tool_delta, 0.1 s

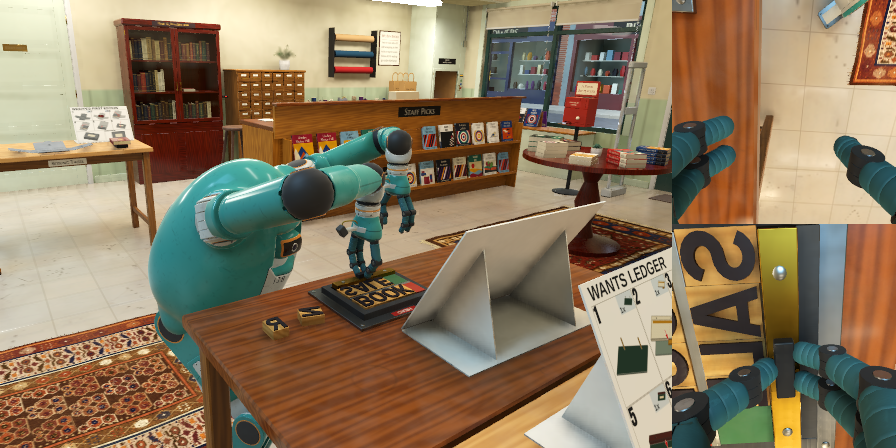R 79 479 1129, -1 100 2, -57 -2 82, 9, tips 0 -13 145, 12 13 147, -12 13 147. L 179 433 1377, 0 100 -1, -58 1 82, 70, tips 0 44 146, 12 -43 146, -12 -43 146. Base. Camera 529, 1 30 95, 100 -2 0

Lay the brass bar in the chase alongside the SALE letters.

R500498500500500499491t500516493i500486494m500486494 L500500500500500500501t500500500i500500500m500499500 B500500500
